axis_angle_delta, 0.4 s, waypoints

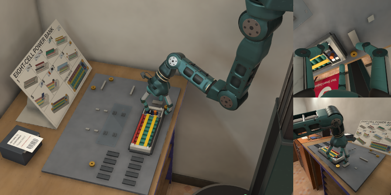R 402 -133 47, 0 0 -100, -92 -39 0, 82, tips 0 -49 152, 43 25 152, -42 25 152. Base. Camera 271 1108 1267, 11 -72 -68, -99 -14 0

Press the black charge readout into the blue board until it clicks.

position: -0.2 0.0 0.0; gripper: 8.2; thumb: 0.0 -0.1 0.1; index: 0.0 0.0 0.0; middle: 0.0 0.0 0.0
